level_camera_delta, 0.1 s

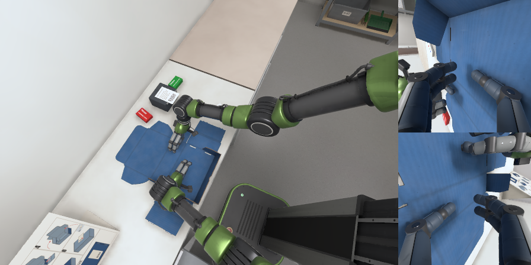R -153 858 319, -37 62 -69, -28 -78 -56, 31, tips 0 -25 145, 12 24 146, -12 24 146. L -94 872 226, 37 58 73, -27 82 -51, 25, tips 0 20 145, 12 -22 147, -12 -21 147. Base. Camera 903, -4 91 42, 100 4 0

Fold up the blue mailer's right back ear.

R502499507500500500501t500500500 L504509500501500498534t500534503i500500500m500500500 B500500500
